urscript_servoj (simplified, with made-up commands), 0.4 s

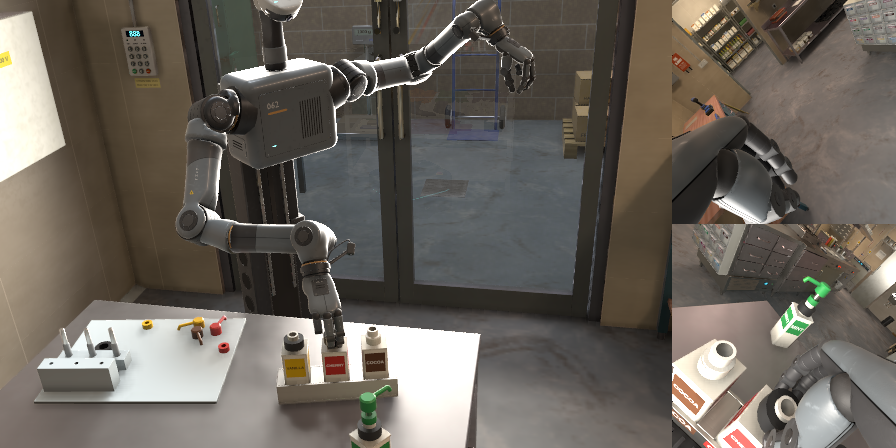R joints 23 33 -30 93 8 -76 62, 633 -256 1027, 0 2 -100, 90 -44 -1, 36, tips 16 20 123, 26 73 125, 6 72 124, -13 41 58. L joints -25 81 54 118 74 -91 37, 426 538 1379, 0 0 -100, -90 -44 0, 5, tips 17 -36 124, 24 -57 125, 6 -57 125, -13 -40 67. Torso joints 856. Base. Camera 1710 -928 1906, -76 49 -43, 57 82 -7
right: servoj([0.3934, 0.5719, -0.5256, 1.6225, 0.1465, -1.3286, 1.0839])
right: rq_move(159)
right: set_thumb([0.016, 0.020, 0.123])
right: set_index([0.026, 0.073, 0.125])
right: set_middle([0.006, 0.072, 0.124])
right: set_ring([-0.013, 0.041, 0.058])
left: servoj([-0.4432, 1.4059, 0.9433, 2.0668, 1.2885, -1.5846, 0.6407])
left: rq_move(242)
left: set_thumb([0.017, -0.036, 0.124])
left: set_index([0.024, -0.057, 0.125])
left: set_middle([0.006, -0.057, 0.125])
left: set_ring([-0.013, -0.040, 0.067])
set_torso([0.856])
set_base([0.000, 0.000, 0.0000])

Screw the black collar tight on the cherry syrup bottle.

right: servoj([0.5914, 0.2893, -0.4828, 1.2613, -0.1049, -1.7883, 1.7433])
right: rq_move(198)
right: set_thumb([0.020, 0.048, 0.116])
right: set_index([0.025, 0.058, 0.122])
right: set_middle([0.006, 0.058, 0.120])
right: set_ring([-0.013, 0.042, 0.056])
left: servoj([-0.4418, 1.4099, 0.9420, 2.0648, 1.2902, -1.5845, 0.6422])
left: set_middle([0.006, -0.058, 0.125])
left: set_ring([-0.013, -0.041, 0.067])
set_base([0.000, 0.000, 0.0006])
